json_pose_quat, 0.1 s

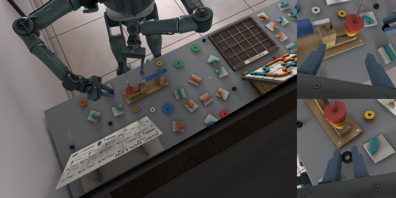R 502 -198 81, 12 69 -72, 99 -17 0, 19. L 425 -67 113, 67 -23 -71, -31 -95 1, 73. Base. Camera 897 -70 981, -34 5 -94, 21 98 -2
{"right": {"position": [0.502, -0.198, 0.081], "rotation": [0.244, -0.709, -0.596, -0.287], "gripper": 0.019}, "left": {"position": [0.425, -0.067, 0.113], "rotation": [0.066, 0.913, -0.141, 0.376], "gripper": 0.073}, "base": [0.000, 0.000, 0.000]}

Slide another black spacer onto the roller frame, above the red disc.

{"right": {"position": [0.503, -0.184, 0.110], "gripper": 0.010}, "left": {"position": [0.406, -0.038, 0.105], "rotation": [0.097, 0.898, -0.216, 0.370]}}
